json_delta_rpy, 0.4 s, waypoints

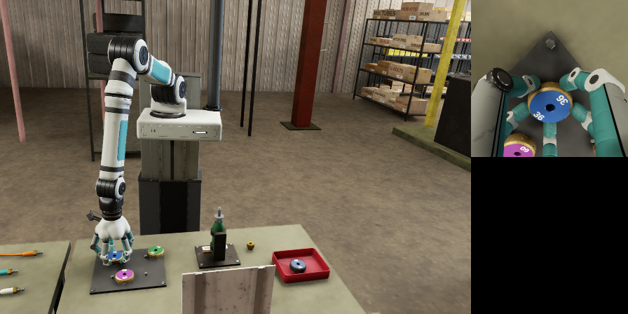R 508 -136 25, 0 -1 -100, -5 100 -1, 51, tips 0 -32 146, 31 -10 146, 21 28 146, -20 28 146, -31 -10 146. Base. Camera 1567 128 786, -93 10 -35, 8 99 6

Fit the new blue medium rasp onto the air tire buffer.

{"arm": {"position": {"x": -1.3, "y": 12.4, "z": 153.8}, "rotation": {"roll": 0.3, "pitch": 0.1, "yaw": 1.5}, "grip": 0.23, "thumb": {"thumb_x": 0.0, "thumb_y": 10.6, "thumb_z": -3.9}, "index": {"index_x": -14.9, "index_y": 4.6, "index_z": -5.7}, "middle": {"middle_x": -8.6, "middle_y": -11.8, "middle_z": -5.2}, "ring": {"ring_x": 8.7, "ring_y": -12.0, "ring_z": -5.3}, "little": {"little_x": 14.7, "little_y": 4.4, "little_z": -5.6}}, "base": {"forward": 0.1, "left": -0.1, "turn_left": 0.0}}
